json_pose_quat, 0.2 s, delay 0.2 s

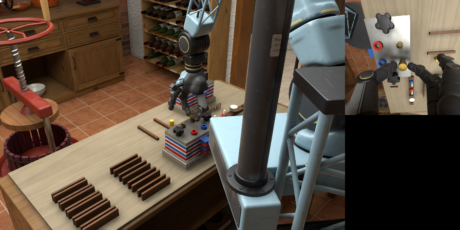R 566 211 160, 0 -1 -100, 86 51 0, 25, tips 0 -25 175, 30 96 176, 0 23 178, -30 100 174. Base. Camera -529 393 810, 86 -8 -51, -10 -99 -1
{"arm": {"position": [0.566, 0.211, 0.160], "rotation": [0.002, 0.497, 0.868, -0.003], "gripper": 0.025, "thumb": [0.000, -0.025, 0.175], "index": [0.030, 0.096, 0.176], "middle": [0.000, 0.023, 0.178], "ring": [-0.030, 0.100, 0.174]}, "base": [0.000, 0.000, 0.000]}

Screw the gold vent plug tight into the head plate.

{"arm": {"position": [0.567, 0.210, 0.160], "rotation": [-0.002, 0.224, 0.975, 0.000], "gripper": 0.027, "thumb": [0.000, -0.026, 0.175], "index": [0.030, 0.119, 0.162], "middle": [0.000, 0.024, 0.178], "ring": [-0.030, 0.122, 0.159]}}
